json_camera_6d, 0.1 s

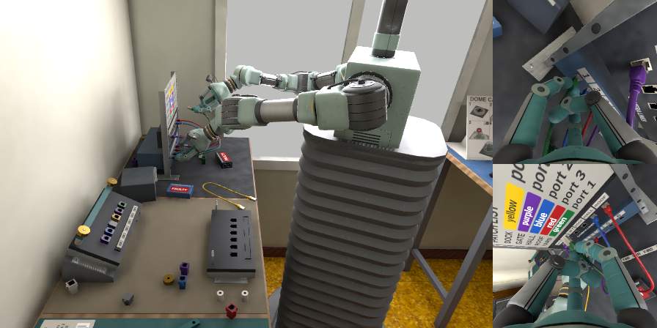R -202 -225 1363, -83 56 -6, 43 69 58, 15, tips 0 28 100, 8 4 147, -9 5 147. L -270 -34 1332, -82 52 23, -57 -77 -30, 18, tips 0 -28 101, 10 -7 147, -9 -6 147. Base. Camera 697, 5 -88 -48
{"right": {"position": [-0.202, -0.225, 1.363], "rotation": [-0.367, -0.450, 0.814, 0.429, 0.694, 0.578], "gripper": 0.015, "thumb": [0.000, 0.028, 0.100], "index": [0.008, 0.004, 0.147], "middle": [-0.009, 0.005, 0.147]}, "left": {"position": [-0.270, -0.034, 1.332], "rotation": [-0.017, 0.373, -0.928, -0.571, -0.765, -0.297], "gripper": 0.018, "thumb": [0.000, -0.028, 0.101], "index": [0.010, -0.007, 0.147], "middle": [-0.009, -0.006, 0.147]}, "base": [0.000, 0.000, 0.000]}

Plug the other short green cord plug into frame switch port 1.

{"right": {"position": [-0.203, -0.224, 1.363], "rotation": [-0.367, -0.450, 0.814, 0.431, 0.693, 0.578], "gripper": 0.018, "thumb": [0.000, 0.028, 0.099], "index": [-0.011, 0.003, 0.136], "middle": [0.011, 0.003, 0.136]}, "left": {"position": [-0.280, -0.034, 1.328], "rotation": [-0.009, 0.374, -0.927, -0.571, -0.763, -0.302], "gripper": 0.003, "thumb": [0.000, -0.028, 0.100], "index": [0.001, -0.002, 0.143], "middle": [0.000, -0.002, 0.142]}, "base": [0.000, 0.000, 0.000]}
